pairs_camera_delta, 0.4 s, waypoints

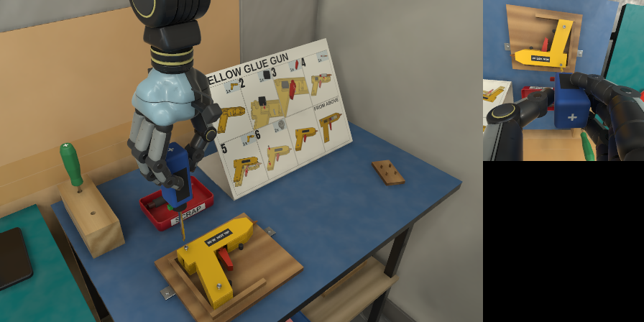R -109 8 671, -6 82 57, -76 33 -55, 36, tips 0 -24 175, 30 19 177, 0 35 179, -30 17 177. Camera 1407, -1 -80 -60

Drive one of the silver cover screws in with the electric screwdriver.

position x=+5 y=+8 z=+0 rotation rx=+0.2 ry=-0.3 rz=+0.3 grip=-15 thumb thumb_x=+0 thumb_y=+20 thumb_z=-8 index index_x=+0 index_y=-4 index_z=-1 middle middle_x=+0 middle_y=-24 middle_z=-7 ring ring_x=+0 ring_y=-1 ring_z=-1
